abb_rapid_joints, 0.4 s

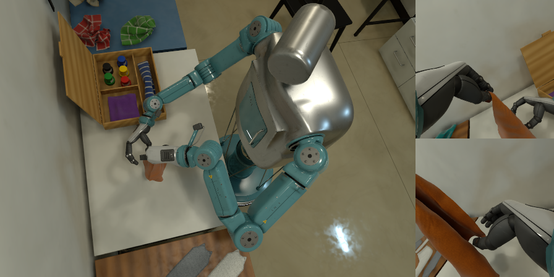R joints 36 9 -31 71 83 -38 14, 562 44 153, -14 94 -31, 99 15 0, 41, tips 15 19 125, 21 75 125, 4 75 126. L joints 65 35 -45 124 33 -85 67, 533 96 362, 32 -34 -88, -94 0 -34, 0, tips 14 -38 125, 23 -47 125, 5 -49 126. Torso joints 322. Base. Camera 531 404 1275, -20 -33 -92, -96 23 12
T_ROB_R: MoveAbsJ [36.1,8.7,-31.2,70.9,83.5,-38.3,13.6], vmax, fine, tool0;
T_ROB_R: g_MoveTo 40.6;
T_ROB_R: Set_thumb [15.4,19.1,124.6];
T_ROB_R: Set_index [21.1,74.6,125.5];
T_ROB_R: Set_middle [3.8,74.7,125.7];
T_ROB_L: MoveAbsJ [64.8,34.8,-45.2,124.4,32.8,-84.5,66.7], vmax, fine, tool0;
T_ROB_L: g_MoveTo 0.0;
T_ROB_L: Set_thumb [13.6,-37.8,125.0];
T_ROB_L: Set_index [23.4,-47.2,124.7];
T_ROB_L: Set_middle [4.8,-49.4,125.8];
Set_torso [321.7];
Set_base [0.0,0.0,0.0];

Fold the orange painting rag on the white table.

T_ROB_R: MoveAbsJ [35.9,7.8,-31.8,70.8,82.5,-37.4,14.0], vmax, fine, tool0;
T_ROB_R: g_MoveTo 40.8;
T_ROB_R: Set_thumb [15.1,18.7,124.6];
T_ROB_R: Set_index [20.9,74.5,125.7];
T_ROB_R: Set_middle [3.9,75.1,125.9];
T_ROB_L: Set_thumb [17.0,-61.5,115.6];
T_ROB_L: Set_index [18.9,-33.9,118.6];
T_ROB_L: Set_middle [5.1,-41.8,121.8];
Set_base [0.0,0.1,0.0];
